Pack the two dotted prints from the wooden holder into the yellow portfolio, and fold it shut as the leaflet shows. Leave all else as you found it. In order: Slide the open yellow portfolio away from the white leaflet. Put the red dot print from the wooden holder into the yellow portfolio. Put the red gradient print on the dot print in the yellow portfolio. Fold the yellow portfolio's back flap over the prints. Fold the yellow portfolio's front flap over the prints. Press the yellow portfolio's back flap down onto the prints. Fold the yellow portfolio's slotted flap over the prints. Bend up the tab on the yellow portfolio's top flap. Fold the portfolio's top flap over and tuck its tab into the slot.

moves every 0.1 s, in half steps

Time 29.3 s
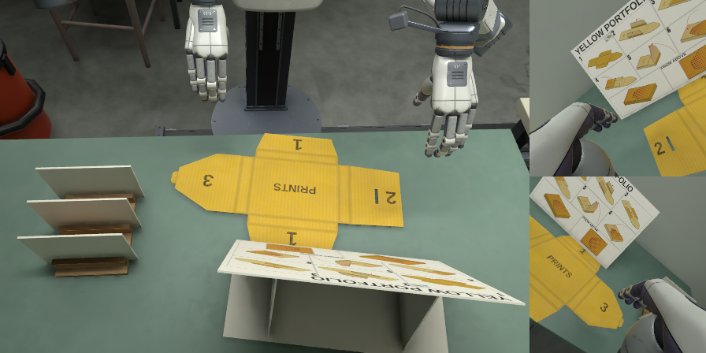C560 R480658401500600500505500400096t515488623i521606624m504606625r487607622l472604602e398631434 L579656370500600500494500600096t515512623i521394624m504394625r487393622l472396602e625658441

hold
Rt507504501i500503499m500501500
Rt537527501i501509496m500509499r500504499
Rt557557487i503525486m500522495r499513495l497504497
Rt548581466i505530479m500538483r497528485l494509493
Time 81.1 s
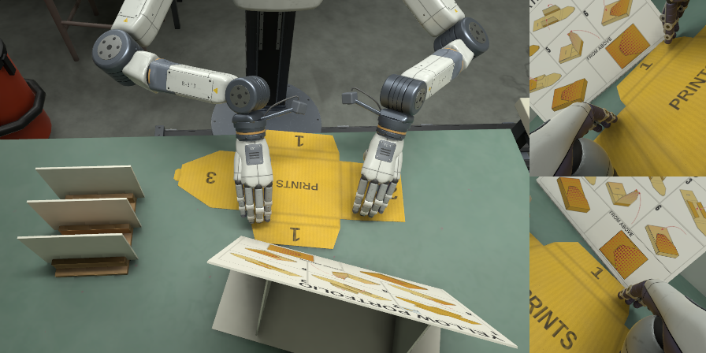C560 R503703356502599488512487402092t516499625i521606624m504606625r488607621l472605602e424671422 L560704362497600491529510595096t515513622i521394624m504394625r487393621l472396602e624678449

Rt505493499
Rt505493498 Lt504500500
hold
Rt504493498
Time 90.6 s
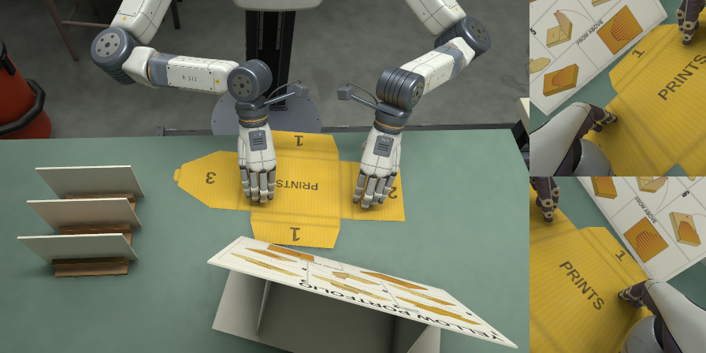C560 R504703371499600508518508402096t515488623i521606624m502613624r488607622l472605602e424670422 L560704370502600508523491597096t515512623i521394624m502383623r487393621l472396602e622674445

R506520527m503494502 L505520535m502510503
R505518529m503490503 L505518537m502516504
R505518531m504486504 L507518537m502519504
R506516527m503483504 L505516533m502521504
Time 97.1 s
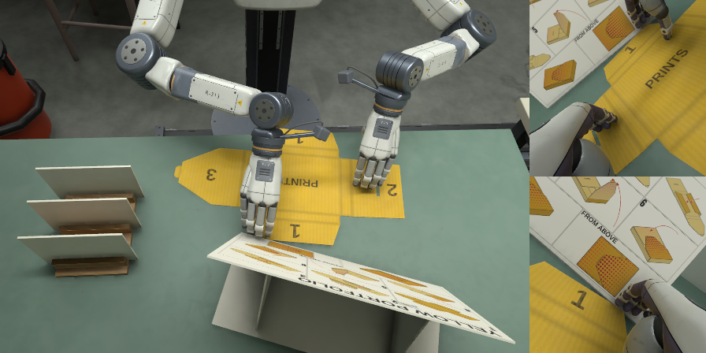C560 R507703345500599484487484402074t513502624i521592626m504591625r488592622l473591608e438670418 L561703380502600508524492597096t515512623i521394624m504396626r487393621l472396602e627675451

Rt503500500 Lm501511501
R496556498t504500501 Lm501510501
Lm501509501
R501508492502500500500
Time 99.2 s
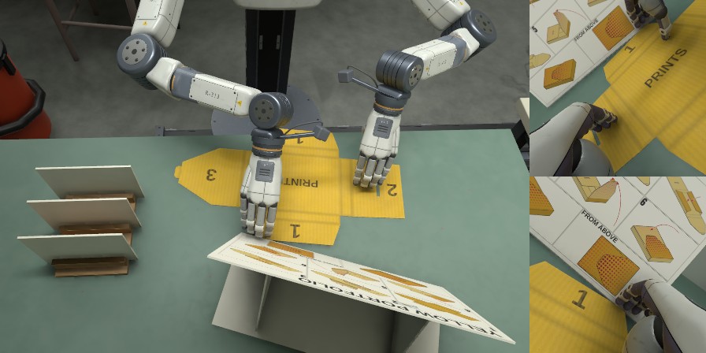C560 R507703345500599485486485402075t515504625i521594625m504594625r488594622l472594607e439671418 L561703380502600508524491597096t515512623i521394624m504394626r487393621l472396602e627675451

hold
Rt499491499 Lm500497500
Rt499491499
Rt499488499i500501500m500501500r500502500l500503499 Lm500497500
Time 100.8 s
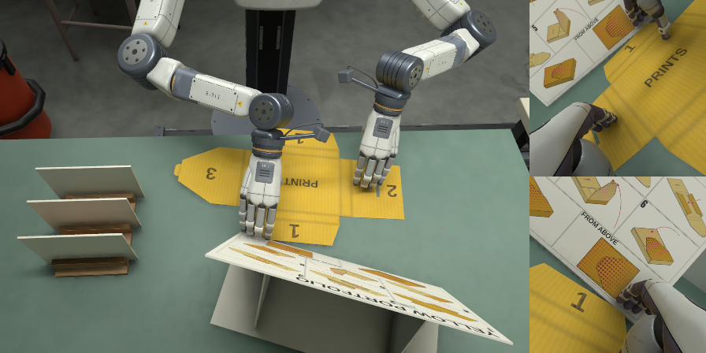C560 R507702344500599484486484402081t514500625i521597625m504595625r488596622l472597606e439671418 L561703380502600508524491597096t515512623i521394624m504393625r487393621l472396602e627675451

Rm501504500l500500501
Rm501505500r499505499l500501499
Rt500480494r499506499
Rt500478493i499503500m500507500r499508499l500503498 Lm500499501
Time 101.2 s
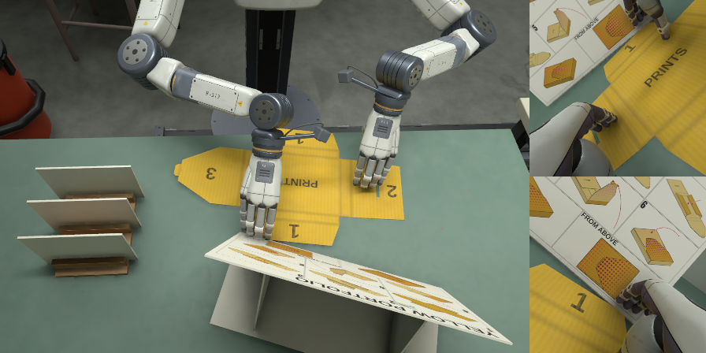C560 R507702344499599483486483402082t514500625i521597625m505596625r487596622l473595607e439671418 L561703380502600508524491597096t515512623i521394624m504392625r487393621l472396602e627675451

Rt500477493m500508500
Rt500478493i500502500m500508500r500508499
Rt501485495 Lm500501501
Rt502496498r500507499
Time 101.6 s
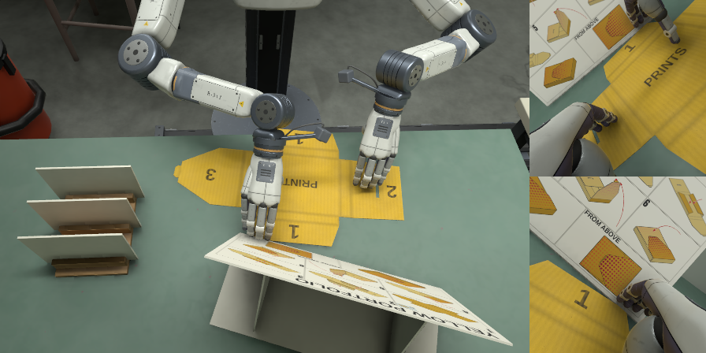C560 R507704345498599483486483402096t513478619i521599625m505599625r487599622l473595607e439671418 L561703380502600508524491597096t515512623i521394624m504391625r487393621l472396602e627675451

Rt502503501m499506500 Lm500503501
Rt502509504i500499501m499502500r500504500l499505498
Rt504514505i500501500m499503500r500503500 Lm500504501
R493548491t504517506 Lm500505501
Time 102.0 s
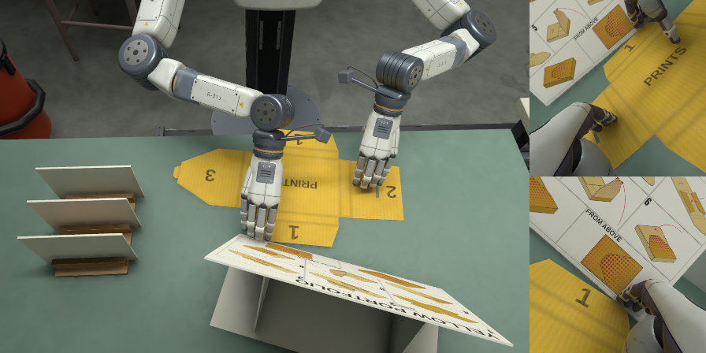C560 R507704345499599485487485402096t513479620i521599626m504600625r488600622l472599605e439671418 L561703380502600508524491597096t515512623i521394624m504390625r487393621l472396602e627675451

Rt503520506
Rt503522506r500503499 Lm500506501
Rt503524506r499504499 Lm500507502
Rt502514505m500501500r500502500l500501499
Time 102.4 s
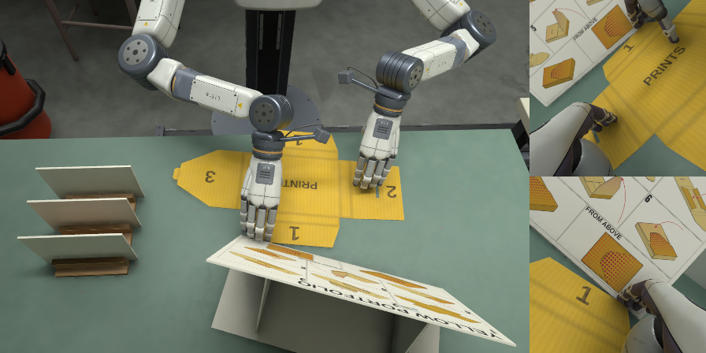C560 R507704345500599487487487402096t514482621i521600625m504601625r488602621l472600605e439671418 L561703380502600509524491597096t515512623i521394624m504390624r487393621l472396602e627675451

Rt501512504i500502500m500501500 Lm499508502
Rt501514504r500501500
R495546491t501516505 Lm500509503
Rt501518506r499502500 Lm500509503
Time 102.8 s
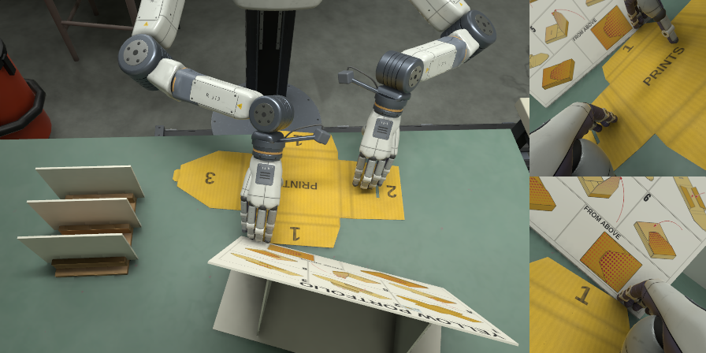C560 R507704344500599487487487402096t514482621i521602626m504601625r488601622l473598606e439671418 L561703380502600508524491597096t515512623i521394624m504392625r487393621l472396602e627675451

Rt502520506 Lm500509503
Rt502522506
Rt502523506 Lm500509502
R493546493t502524506 Lm500510502
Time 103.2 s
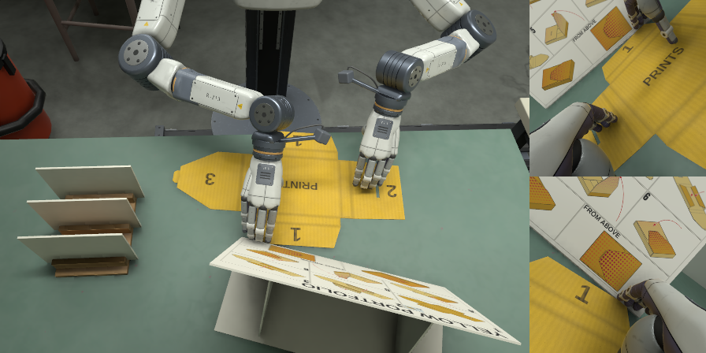C560 R507704344500599487487487402096t514484622i521602625m504602625r487603622l473598606e439671417 L561703380502600508524491597096t515512623i521394624m504392625r487393621l472396602e627675451

Rt502525506
Rt503527506r501500500
Rt503528506
Rt503529505 Lm500510502
Rt503531505 Lm500511502
Rt503531505
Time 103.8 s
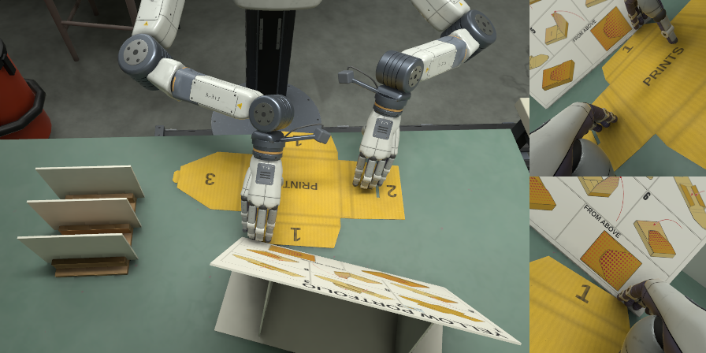C560 R507704345500599488487488402096t515486622i521602625m504602625r488603622l473598606e439671417 L561703380502600508524491597096t515512623i521394624m504392625r487393621l472396602e627675451

Rt503532505
Rt503533505
Rt503533505 Lm501512502
Rt503534505
Rt503535505
hold
Rt503534505
Rt503533505
hold
Rt503532505
hold
Rt503532505
hold
Rt503532505
hold
Rt503531505 Lm500509502
hold
Lm500509503
hold
hold
hold
Rt503530505 Lm500508501
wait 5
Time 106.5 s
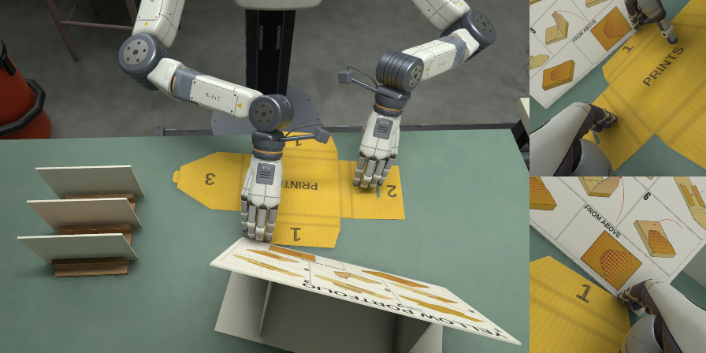C560 R507704345500599488487488402096t514486622i521602625m504602625r488603622l472599605e439671417 L561703380502600508524491597096t515512623i521394624m504394625r487393621l472396602e627675451

Lm500507501
Rt502529505
hold
hold
hold
Lm501507502
hold
hold
Rt502528505
Lm500507502
hold
hold
hold
hold
hold
Rt502527505
hold
Lm500506502
hold
hold
hold
hold
hold
Rt502526505
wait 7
R493544489
R493540491t501518504i500496500m500494500r500495500l500495503
R493534493t501516503i500489500m500488500r500489500l500489504 Lm501505502
R493524493t501514502i500489500m500488500r500489500
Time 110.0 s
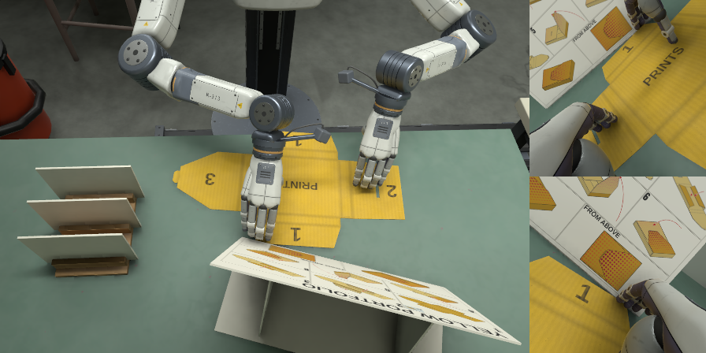C560 R507704345500599487487487402095t515486622i521596626m504596625r488597622l472594607e439671418 L561703380502600508524491597096t515512623i521394624m504395625r487393621l472396602e627675451

R496512498t500515502i500490499m500488500r500489500l500490502
R496500498t500519502i500490500m500488500r500489500l500485501
R498490498t500517502i500489500m500488500r500489500l500487500
R498480500t500515501i500488500m500488500r500488500l500489500 Lm500502501
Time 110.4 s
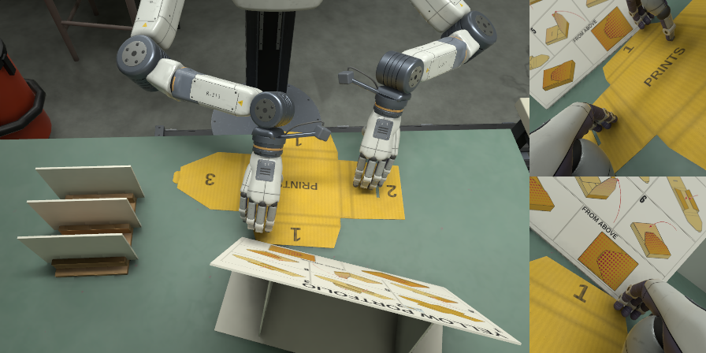C560 R506702345498599485486485402064t515502624i521582626m504580626r488582622l472577609e438671418 L561703379502600508524492597096t515512623i521394624m505397626r487393621l472396602e627675451

R498476502494498501500t500513500i500488500m500488500r500488500l500495500
R494482501496494500500t500510500i500493500m500494500r500493500l500496500e482488500 Lm500500501
R490492499496492500500t500511500i500495500m500496500r500494500 Lm500499501
R484498494496490500500t500511500i500496500
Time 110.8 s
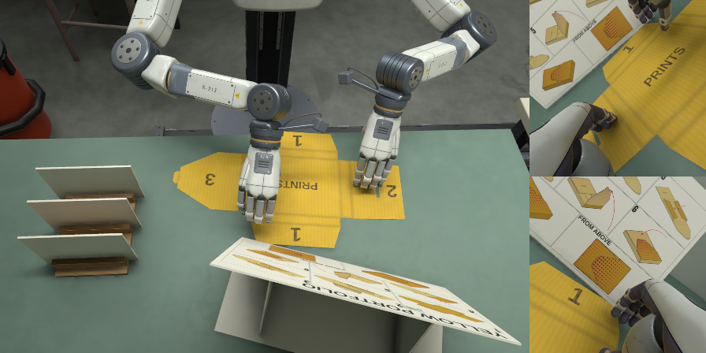C560 R505698346498598482489482402039t515516625i521570626m504569626r488571622l472571609e435669418 L561703379502600508524491597096t515512623i521394624m504396625r487393621l472396602e627675451

R480502494496488500500t500504499i500496499m500497499 Lm499499501
R476504494496486500500t501515497i500490498m500495499 Lm499498501
R474504494496486500500t500504500i500498500m500499500
R473504491496486502500t501512498i500496499m500498499 Lm499497501
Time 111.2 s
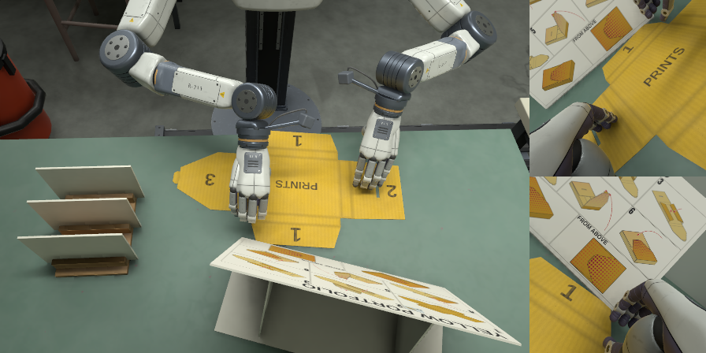C560 R501698345500598479498479402020t516529623i521563624m504565625r488569622l472570609e429669420 L561703379502600508524491597096t515512623i521394624m504396625r487393621l472396602e627675451

R475504492496486502500t499497501i500505501m500503500
R478504494498488500500 Lm500496501
R485504493498490500500
R489506489498492500500
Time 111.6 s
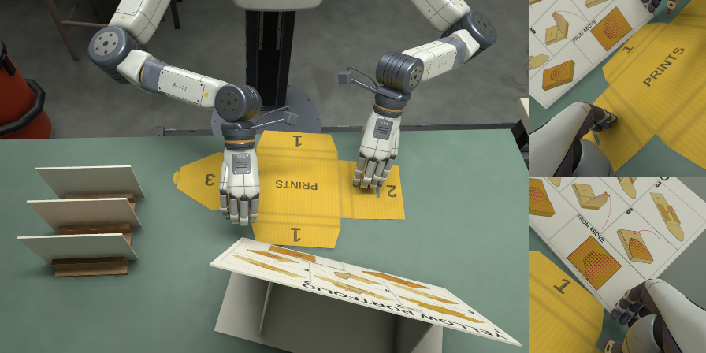C560 R496698344502597476507476403026t515527624i521567625m504568625r488569622l472570609e423669422 L561703379502600508524491597096t515512623i521394624m504396626r487393621l472396602e627675451

R493512485 Lm500496500
R496514484500498500500 Lm500495500
R500514482
R502514484
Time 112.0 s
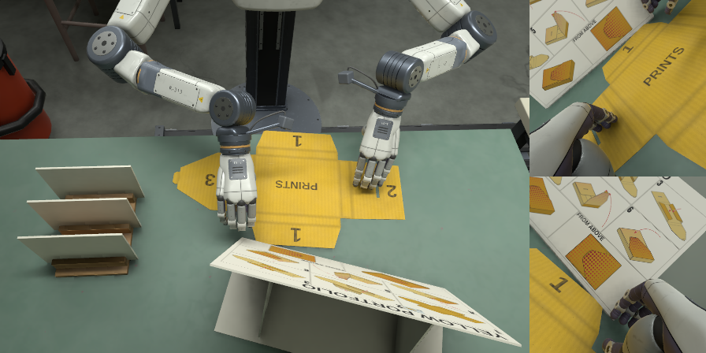C560 R495700342502597476509475403026t515526624i521567625m504568625r488569622l472570609e422670423 L561703379502600508524491597096t515512623i521394624m504395625r487393621l472396602e627675451

R503512486 Lm499494500
R503510490
hold
hold
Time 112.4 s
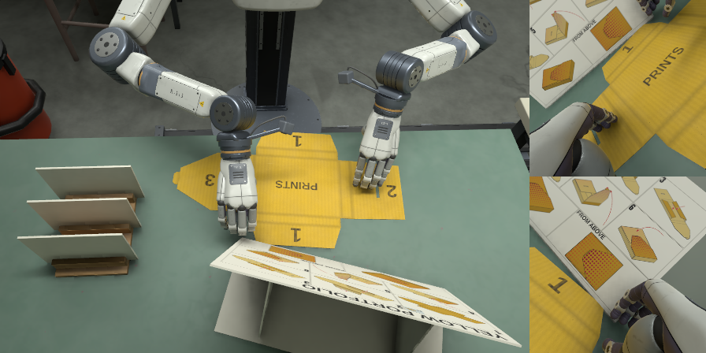C560 R495701340502597475509475403026t515526624i521567625m504568625r488569622l472570609e423670422 L561703380502600508524491597096t515512623i521394624m504395625r487393621l472396602e627675451

R500504496 Lm500494500
hold
Lm500493500
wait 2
R501506494
R503508492 Lm499493500
hold
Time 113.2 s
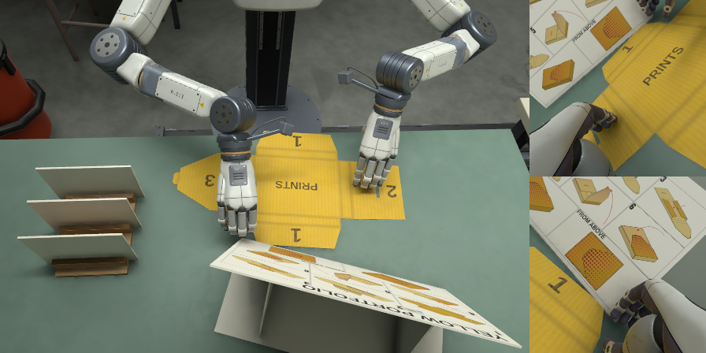C560 R496701340502597475509475403026t515526624i521567625m504568625r488569622l472570609e424670422 L561703380502600508524491597096t515512623i521394624m504394625r487393621l472396602e627675451

hold
Lm499492500
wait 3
R500510496 Lm500492499
R501516494
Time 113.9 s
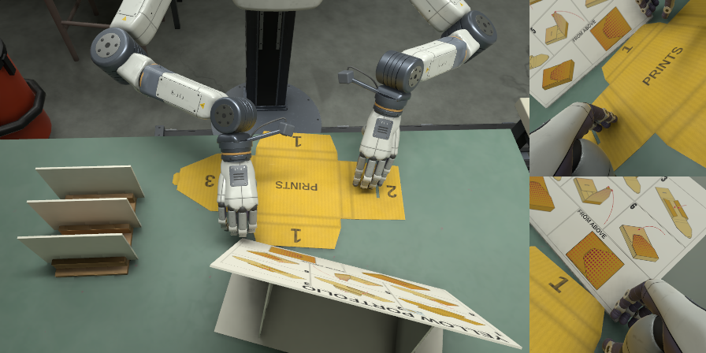C560 R496702340502597475509475403026t515526624i521567625m504568625r488569622l472570609e424670422 L561703380502600508524492597096t515512623i521394624m504394625r487393621l472396602e628675451

R501520494
R500520496
R500522496
R500528496e498504502
